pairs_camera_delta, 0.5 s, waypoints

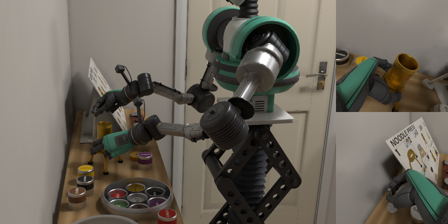R -262 2 1628, -70 71 -6, -36 -28 89, 3, tips 15 37 124, 24 55 125, 7 56 126, -10 42 56, -22 42 51. L -210 118 1498, -39 33 86, 87 -18 46, 61, tips 16 -12 125, 24 -85 126, 6 -90 125, -10 -40 60, -21 -39 55. Base. Camera 633, 2 -96 -30

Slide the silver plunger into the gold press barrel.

R: position x=+22 y=-71 z=-82 rotation rx=+2.2 ry=-20.5 rz=-7.3 grip=-3 thumb thumb_x=+1 thumb_y=+11 thumb_z=-4 index index_x=-1 index_y=-6 index_z=-2 middle middle_x=-1 middle_y=-7 middle_z=-3 ring ring_x=+0 ring_y=+1 ring_z=+0 little little_x=+1 little_y=+0 little_z=+0 | L: position x=+0 y=+0 z=+0 rotation rx=+0.0 ry=-0.1 rz=+0.0 grip=-15 thumb thumb_x=+0 thumb_y=-10 thumb_z=-1 index index_x=-1 index_y=+4 index_z=+0 middle middle_x=+0 middle_y=+6 middle_z=+0 ring ring_x=-1 ring_y=-1 ring_z=-3 little little_x=+0 little_y=-1 little_z=-2 | base forward=+0 left=+0 turn_left=+0.0
